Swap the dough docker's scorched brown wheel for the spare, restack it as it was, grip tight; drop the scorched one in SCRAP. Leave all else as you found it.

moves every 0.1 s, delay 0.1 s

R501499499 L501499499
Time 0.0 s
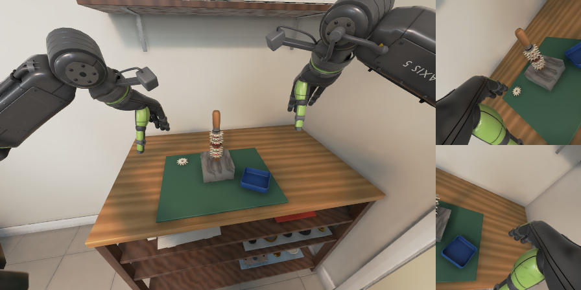C534 R550543348500600499525501597096t515488623i521606624m504606625r487607622l472604602e596526277 L456555342501600500475500403096t515512623i521394624m504394625r487393622l472396602e388546296 E515534

R503499496
R507499493
R515499486
R523499479 L501498498
R530499473
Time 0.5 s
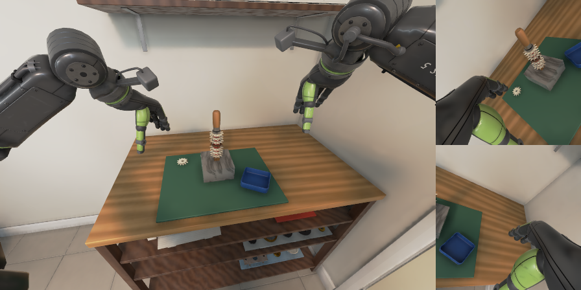C534 R554543344500600499525501597096t515488623i521606624m504606625r487607622l472604602e600526275 L456555342501600500475500403096t515512623i521394624m504394625r487393622l472396602e388546296 E515534

R535499468
R537499466
R537499466500499500500
R535499469
R531499472500500500500
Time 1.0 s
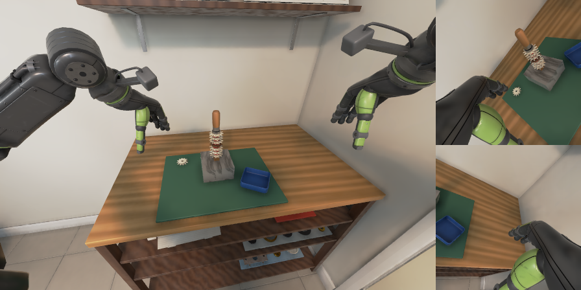C534 R573543327500600500525500597096t515488623i521606624m504606625r487607622l472604602e616531260 L456555342501600500475500403096t515512623i521394624m504394625r487393622l472396602e388546297 E515534

R523499478
R515499486
R507499493
R502499497
hold
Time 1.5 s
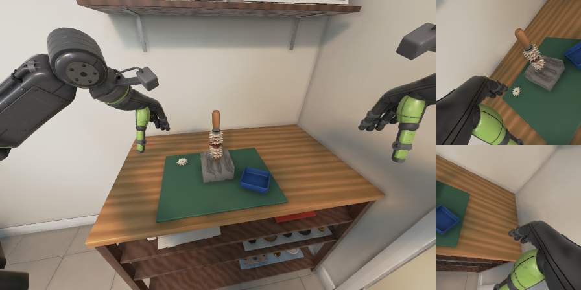C534 R582543319500600500525500597096t515488623i521606624m504606625r487607622l472604602e623534250 L456555343501600500475500403096t515512623i521394624m504394625r487393622l472396602e388546297 E515534

hold
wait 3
R500498498
hold
hold
hold
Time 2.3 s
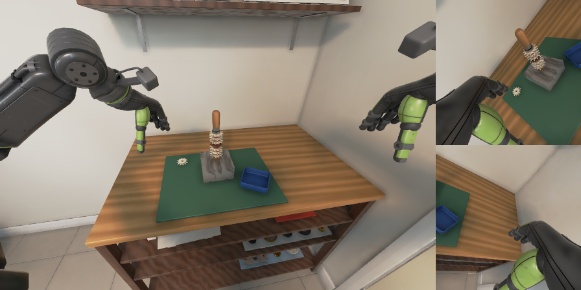C534 R582542319500600500525500597096t515488623i521606624m504606625r487607622l472604602e623534249 L456555343501600500475500403096t515512623i521394624m504394625r487393622l472396602e388546297 E515534

R500496499 L500496499
R500489499e500490499 L500489499e500491500
R500481499e500482499 L500481499e500482500
R500477499e500479500 L500476499e501479501
R500478499e500480501 L500477499e501480501
R500481499e501481500 L500482499e499481500
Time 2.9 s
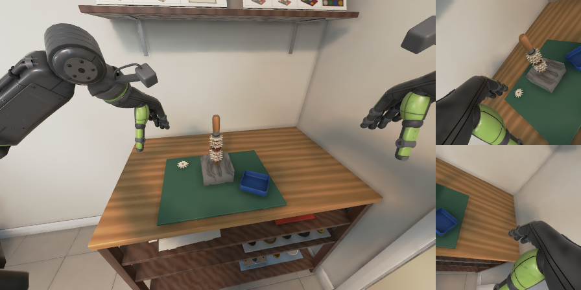C534 R582541319500600500525500597096t515488623i521606624m504606625r487607622l472604602e622533249 L456553343501600500476500403096t515512623i521394624m504394625r487393622l472396602e388545297 E515534

R500489498e502487499 L501489498e498486498
L500496498
hold
hold
L500498499
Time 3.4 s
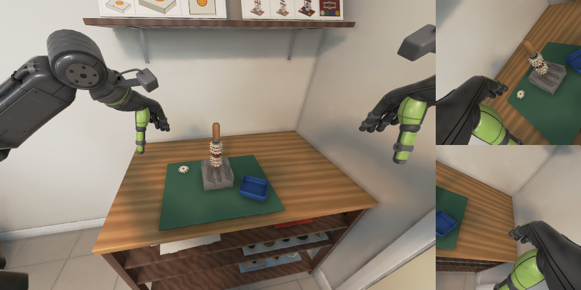C534 R582543319500600500525500597096t515488623i521606624m504606625r487607622l472604602e623534249 L456555342501600500475500403096t515512623i521394624m504394625r487393622l472396602e388546296 E515534

hold
B502499505
B508496517
R501499500 B516493533
B523490548
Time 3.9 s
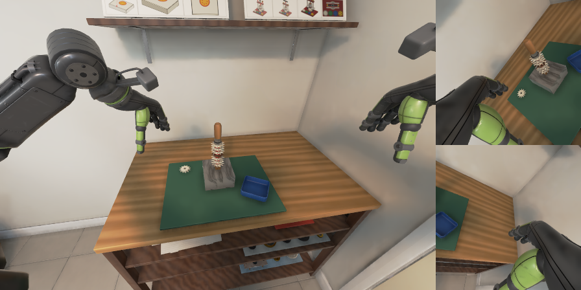C534 R582542319500600500525500597096t515488623i521606624m504606625r487607622l472604602e623534250 L456555343501600500475500403096t515512623i521394624m504394625r487393622l472396602e388546298 E515534

B529488559
B532487566
B533487569
B532487567
B529488560
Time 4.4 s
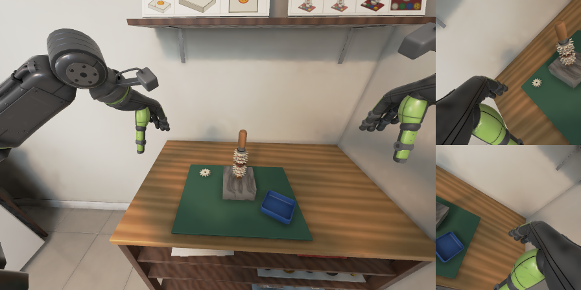C534 R582543319500600500525500597096t515488623i521606624m504606625r487607622l472604602e622534249 L455555343501600500475500403096t515512623i521394624m504394625r487393622l472396602e387546296 E515534

B524490550
B517493537
B510496521
hold
hold
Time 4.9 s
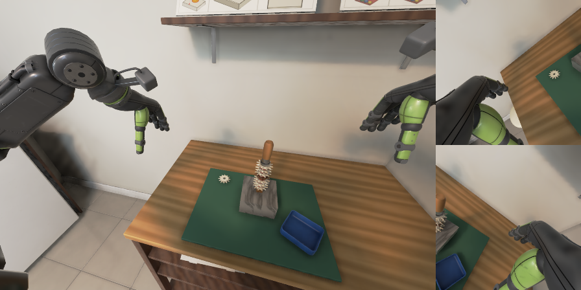C534 R582543318500600500525500597096t515488623i521606624m504606625r487607622l472604602e622534248 L455555342501600500476500403096t515512623i521394624m504394625r487393622l472396602e387546295 E515534

hold
hold
hold
hold
hold
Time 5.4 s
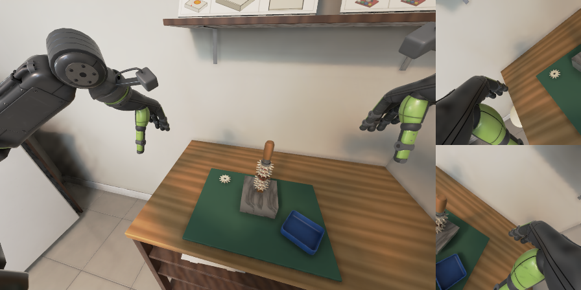C534 R582543319500600500525500597096t515488623i521606624m504606625r487607622l472604602e623534249 L456555343501600500475500403096t515512623i521394624m504394625r487393622l472396602e388546297 E515534

hold
hold
hold
E494507
E474526
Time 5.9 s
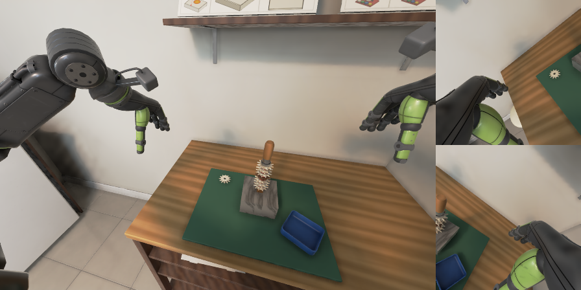C534 R582543319500600500525500597096t515488623i521606624m504606625r487607622l472604602e623534249 L456555342501600500475500403096t515512623i521394624m504394625r487393622l472396602e388546297 E515534

E452549
E441560
E452548
hold
hold
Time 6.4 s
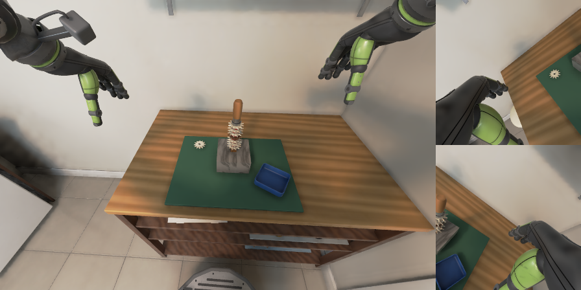C546 R561538337500600500504500600096t515488623i521606624m504606625r487607622l472604602e615529277 L432550333501600500497500400096t515512623i521394624m504394625r487393622l472396602e375541273 E502546

hold
hold
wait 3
Lm500503500
Li498500500m500520498r500513502l500503502
Li496500500m500547483r500546492l502524507
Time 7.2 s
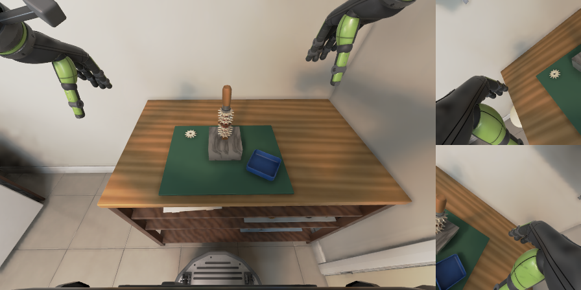C549 R556537340500600500499500600096t515488623i521606624m504606625r487607622l472604602e613529283 L428549331501600500501500400096t515512623i521394624m504394625r487393622l472396602e374540269 E500549

Li495500500m502555459r502560468l506556494
Lm502537455r503547450l507560465
Li498500500m502513469r502519456l504535454
Lr501503477l501507468
Ll500499487
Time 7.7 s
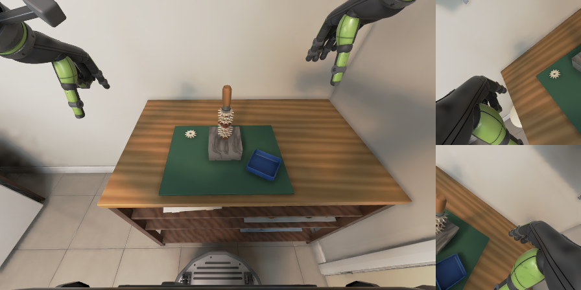C549 R556537340500600500499500600096t515488623i521606624m504606625r487607622l472604602e613529283 L428549331501600500501500400071t515512623i516396624m506456578r490460575l479463574e374540269 E500549

Lr500500498
Lr500500499l501500498
Ri501500500r500487501l500497502 Ll501500498
Ri502500500m501500500r500460494l502476507
Ri502500500m502500500r502440468l506444494 Ll500500499
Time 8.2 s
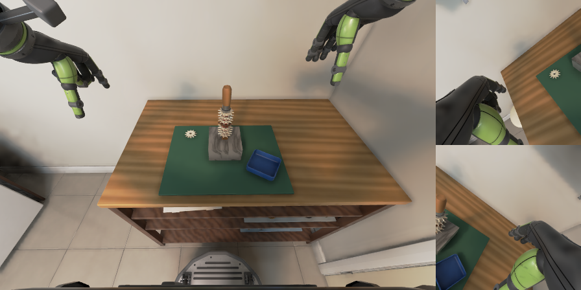C549 R556537340500600500499500600096t515488623i521606624m504606625r487603622l472604603e613529283 L428549331501600500501500400072t515512623i515394624m506456575r490460566l479461560e374540269 E500549

Rm502500500r503451451l507440465
Rr503478455l504465454
Rl501493468
hold
Rt500502501i500497501m500498500r500500497l501501495 Lt500498501i500502501
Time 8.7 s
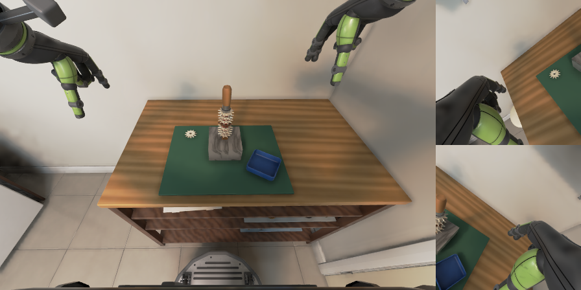C549 R556537340500600500500500600096t515488623i523606624m506606625r490540569l478538565e613529283 L428549331501600500501500400072t515512623i515394624m506456575r490460566l479461559e374540269 E500549

R498500500500501500500t500512501i500485501m500488500 L504502501t500488502i500511502
R495500501500504500500t500511501m500488500 L509506504t500488501i500512501
R490501504500508500500t500513500i501489500m500488500l500500499 L516512508t500488501i500510500
R484502507500511500500t500512500i501490500m500488500e485490512 L523518512500500501500t500493500i500505497
R479503509500514500500t500513500i500489500m500488500e481483512 L522517512i500509488
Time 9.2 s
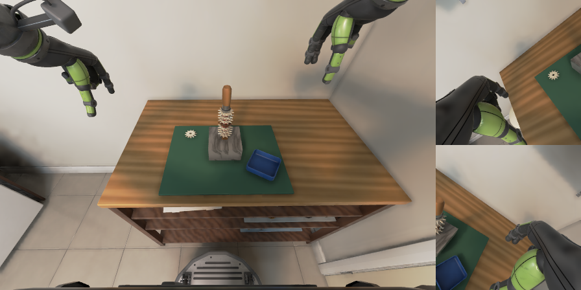C549 R554538341500600500506500600076t515500624i523590626m506593625r490540566l479539560e611528285 L431552333501600500501500400053t515500626i515408626m506456575r490460566l479461559e375541272 E500549

R476503510500517500500t500507500i500490500m500488500e477479512 L516512508t500499497i501512482
R475503509501518500500t500505500i500495500m500495500e473478512 L508506503t500495493i501510486
R475503509501517500500t500503500m500496500e470478512 Lt501489485i501509493
R475503509500517500500t500504500i500499500e468478511 L501499498t500490484i500503498
R475503510500518500500t500505499i500496499m500497499e465479510 Lt500490489i500505500
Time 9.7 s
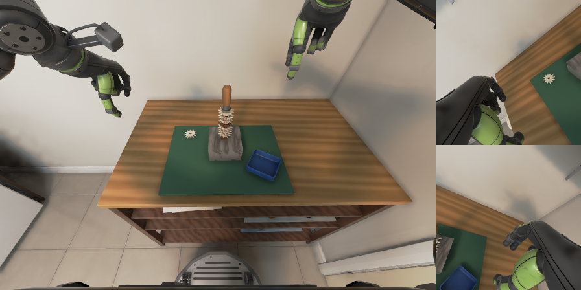C549 R541540347500600500535500594050t515513624i524578626m506579625r490540566l479539560e598517291 L438558337500600500501500400034t516489618i516425608m506456575r490460566l479461559e379541277 E500549

R476503510500518500500t500501500i500499500m500499500e463481509 Lt500492496i500501500
R476503510500517500500t500501500i500501500e462483508 Lt500493499i502510497m500500498r500500498l500499499
R476503510500517500500e460484507 Lt501497499i500502500m500500499r500500499l500499500
R476504510501517500500e458486506 Lr500500501
R476504510501517500500e456490505 Lt500501499i500500501r500500501
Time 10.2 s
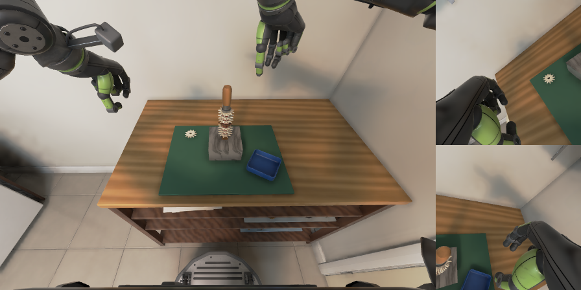C549 R527542353500600499564500577046t515516624i524577625m506577625r490540566l479539560e577506296 L439558337500600500501500400017t516477607i518433606m506456573r490460565l479461559e379541277 E500549

R477503511500517501500e454493504 Lt500499500i500499500m500500501
R478503510500518501500e455499506
R479504509501517500500e457507508
R482506508501517500500e460514509
R485507506500516500500e463519509
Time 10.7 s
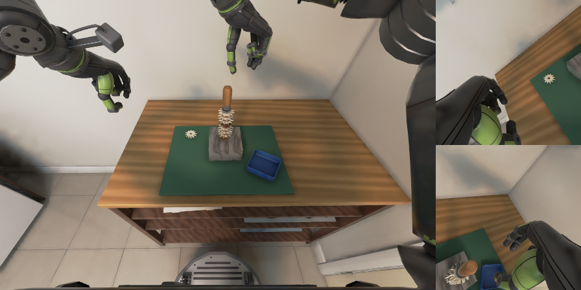C549 R514545359500600500586500552046t515517624i524577625m506577625r490540566l479539560e554504299 L439558337500600500501500400018t517476606i517430607m506456574r490460566l478460559e379541277 E500549

R486509505500512500500e469519508
R486513505500507500500
R490514504500503500500
R495514501 L501499499
R499509500
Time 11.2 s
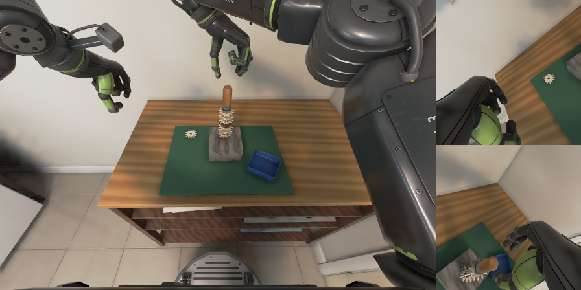C549 R506551362500600499594500534046t515517624i524577625m506577625r490540566l479539560e539513302 L439558337500600500501500400018t517476606i517430607m506456574r490460566l478460559e379541277 E500549

R502503499501500501500
hold
hold
hold
hold
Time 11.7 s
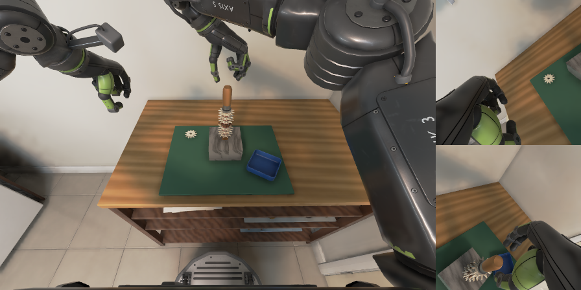C549 R506554363500600500594500534046t515517624i524577625m506577625r490540566l479539560e539514303 L439558337500600500501500400018t517476606i517430607m506456574r490460566l478460559e379541277 E500549

hold
L502497498
hold
hold
hold
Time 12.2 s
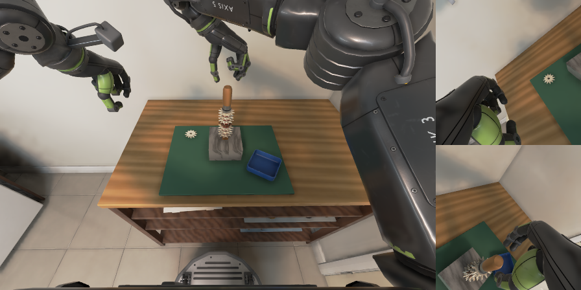C549 R506554363500600500594500534046t515517624i524577625m506577625r490540566l479539560e539514303 L439558337500600500501500400018t517476606i517430607m506456574r490460566l478460559e379541278 E500549

R502503499
R503509498t500504500i500496500m500496500
R504516498t500509499i499495499m500495499r500501499l500500499
R504520498t500503500i500497500m500497500r500501500l501500500e507511507
R503522499t501511498i499494499m500494498r500500499l500500499e505514508
R502521499t500499500i500500501m500499500r500500501l500500501e504515508
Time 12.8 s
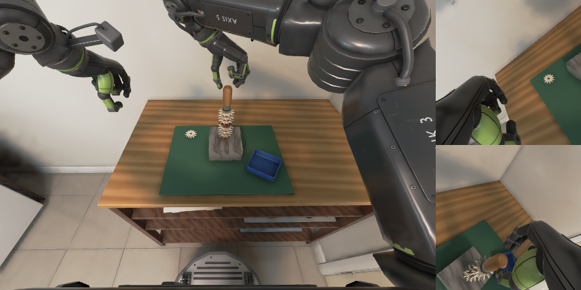C549 R507560363500600500594500534035t515523624i523573625m506573625r490540565l479539559e542516305 L439558337500600500501500400018t517476606i517430607m506456574r490460566l478460559e379541278 E500549

R501516499t499496501m500501501e503514507
R501511498e501510505
R501506498e500507503
Rt500499500m500501500
hold
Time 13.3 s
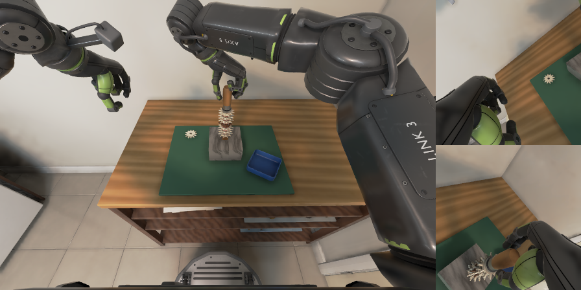C549 R507569362500600500594500534037t515520624i523573626m506573626r490540566l479539560e545522308 L439558337500600500501500400018t517476606i517430607m506456574r490460566l478460559e379541277 E500549

Rt500507500i500492500m500493500
Rt500512500i500486500m500488500
Rt500512500i500493499m500488500
Rt500499500i500497499m500494500
Rt501508498i499493498m500497498l500500499
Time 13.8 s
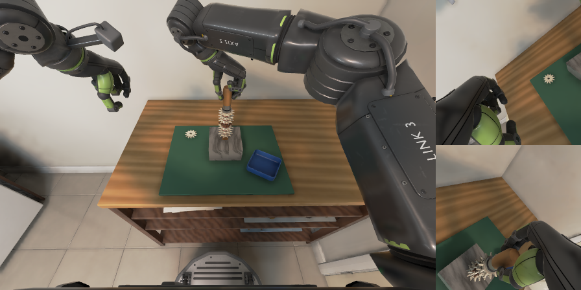C549 R507569362500600500594500534023t515526625i524565626m506564626r490540566l479539560e545522308 L439558337500600500501500400018t517476606i517430607m506456574r490460566l478460559e379541277 E500549

Rt502523492i498486496m500491495r500500497l500500497
Rt503531489i498484495m500489494l501500497
Rm499488494r500500497
Ri498483494r500500497l501501497
Rt504530489m499487494
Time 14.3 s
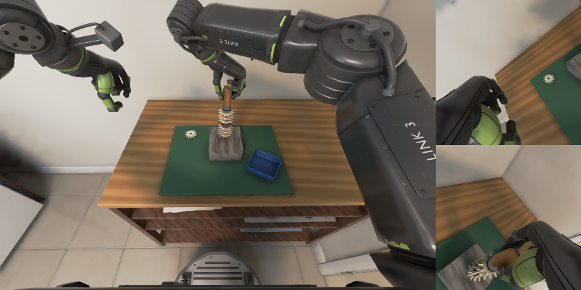C549 R507569362500600500594500534020t515528624i524563626m506563625r491540563l479539557e545522308 L439558337500600500501500400018t517476606i517430607m506456574r490460566l478460559e379541277 E500549

Ri497483494r500500497l500500498
Rt504531488r499500497l500500498
Ri496482494l500500498
R502499499t504532487m500487494r500501497l500501498
hold
